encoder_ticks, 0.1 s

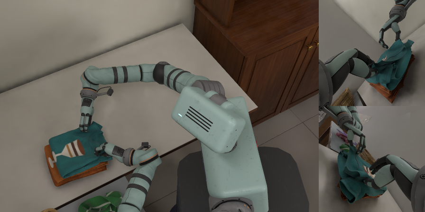R joints 38 58 -11 85 148 -84 -48, 545 -264 89, 12 53 -84, 18 82 54, 26, tips 13 21 103, 17 61 102, 3 58 105. L joints 84 14 -85 106 22 -111 131, 490 -150 85, 64 -22 -73, -69 24 -68, 1, tips 13 -33 104, 18 -46 105, 3 -47 104. Torso joints 148. Base. Camera 329 569 1331, -5 -60 -80, -100 7 1
2482,2712,1925,3011,3737,1094,1507,26,13,21,103,17,61,102,3,58,105,3001,2205,1078,3253,2300,783,3539,1,13,-33,104,18,-46,105,3,-47,104,148,0,0,2048

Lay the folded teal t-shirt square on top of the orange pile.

2521,2736,1876,3016,3706,1079,1539,32,13,17,104,18,62,105,3,62,105,3000,2205,1077,3253,2299,784,3540,0,14,-43,100,17,-39,103,3,-45,104,148,0,0,2048
